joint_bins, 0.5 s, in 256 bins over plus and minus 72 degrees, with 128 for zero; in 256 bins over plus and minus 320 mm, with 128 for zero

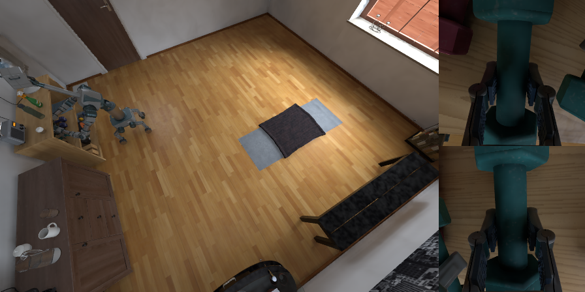R joints 99 11 -63 63 52 -69 47, 795 -20 528, 41 25 -88, 1 -96 -27, 30. L joints 82 14 -40 85 34 -91 60, 728 82 524, 37 -15 -92, 30 -91 27, 30. Torso joints 12. Base. Camera -752 1962 2246, -17 -37 -91, -88 48 -3

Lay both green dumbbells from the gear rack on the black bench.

127 130 128 133 127 126 131 0 127 129 128 131 128 127 129 55 128 128 128 128
